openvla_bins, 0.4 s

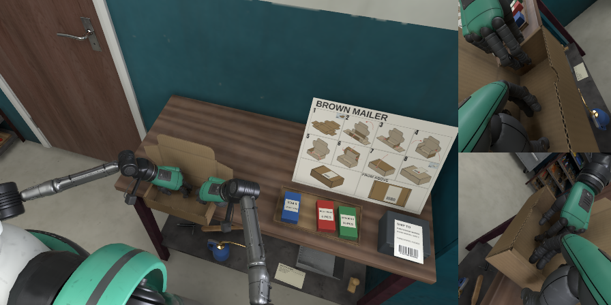R -48 160 1022, 8 40 91, -94 -26 20, 37, tips 15 25 124, 23 78 125, 6 76 124, -10 42 59, -22 41 54. L -178 137 1082, 5 47 88, -100 -2 7, 39, tips 15 -22 124, 24 -76 126, 7 -76 126, -10 -40 66, -21 -39 59. Base. Camera 1737, -1 -61 -79

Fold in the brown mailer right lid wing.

152 116 99 110 103 149 118 128 129 129 128 125 128 128 124 128 128 126 130 128 127 129 128 128 128 128 128 128 94 128 131 128 128 129 127 128 128 128 128 128 128 128 128 128 128 128 128
